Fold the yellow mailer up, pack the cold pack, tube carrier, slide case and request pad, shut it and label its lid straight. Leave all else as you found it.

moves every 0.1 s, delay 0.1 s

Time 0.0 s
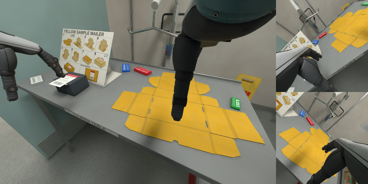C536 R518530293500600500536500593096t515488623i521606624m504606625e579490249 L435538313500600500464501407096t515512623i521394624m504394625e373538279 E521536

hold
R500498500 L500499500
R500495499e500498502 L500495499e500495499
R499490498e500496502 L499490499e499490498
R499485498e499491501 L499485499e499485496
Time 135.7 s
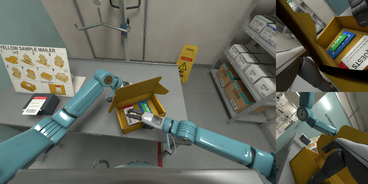C552 R497626306441575530432434532096t515490624i521602625m504604625e605596254 L487634347496599513405501469096t515510624i521396625m504396625e422597280 E500552

R495486509501501495500
R495486509502501494500t499501500
R494486508504501493500
R493489510505501492500
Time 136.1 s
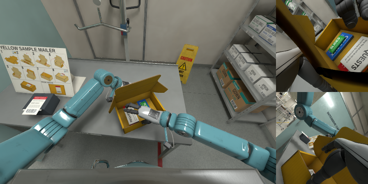C552 R495621310448579532427439532096t517488623i521602625m504604625e602598256 L487634347496599513405501468096t515510624i521396625m504396625e422597280 E500552

R491493512506501491500t497504501
R493497511505501492500t497505501
R497500505502501496500t499502501
hold
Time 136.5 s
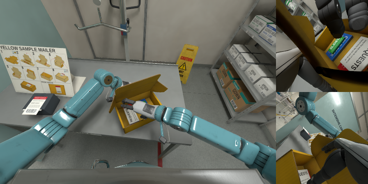C552 R493618314458582538421446529096t515491624i521602625m504604625e597600260 L487634347496599513405501468096t515510624i521396625m504396625e423597280 E500552

Rt501499500
R500500500 Li501501500
R502500498
R510500487500498499500
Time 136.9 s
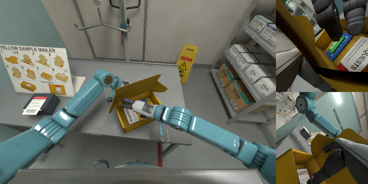C552 R493618314458582538421446529096t515490624i521602625m504604625e598600259 L487634347496599513405501468096t515510624i521397625m504396625e422597280 E500552

R518501477500496497500
R516504480500491494500 L500500500
R510508490500487491500
R506509497500484489500 Li500501500
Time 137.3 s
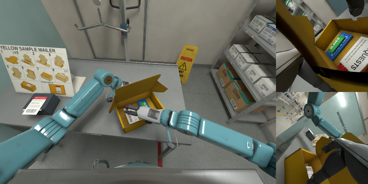C552 R499620307460585534414453519096t515490624i521602625m504604625e606592261 L486634347496599513405500468096t515510624i521397625m504396625e422597280 E500552

R505510497500484489500 L500500501i500503501
R505510496500484489500 L500499501i500500501
R505509496500484489500 Li500498500
R505509497500485488500 L499500501
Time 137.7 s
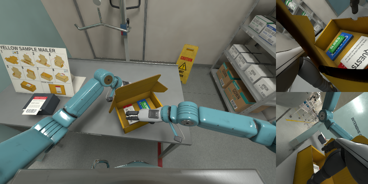C552 R501624305468591526406467498096t515490624i521602625m504604625e608581274 L486634348496599513405500468096t515510624i522397625m504396625e422597280 E500552

R504509496500485489500
R503509495499484489500
R504509496499484489500
R504510496500484489500
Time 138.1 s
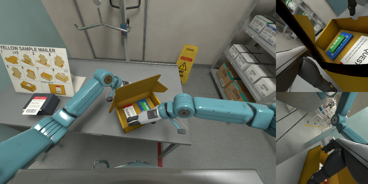C552 R503629303478596520404483476096t515490624i521602625m504604625e604574283 L486634348496599513405500468096t515510624i522397625m504396625e422597280 E500552

R504510496500485489500 L500500501
R504509495500485489500
R504512495500485488500 L499500501t500494501i500504500m500503500
R500508501500489492500 L500500504500502500500t500489501i500510500m500509500
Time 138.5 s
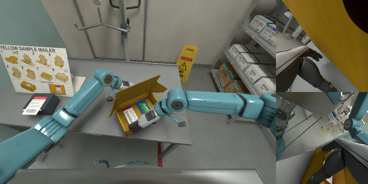C552 R506633301489598517411498455096t515490624i521602625m504605625e599572290 L486634348496599513405500468096t515509624i521398625m504397625e422597280 E500552

R497507506500494495500 L500500509500504500500t500486500i500513500m500512500
R494506511500500497500t498500500m501499501 L501499514500506500500t500488500i500512500m500512500
R490504514500504499500t497500500i499502499m502499500 L501499517500508500500t500489500i500513500m500512500
R487502515500507500500 L501499519500509500500t500488500i500512500m500512500
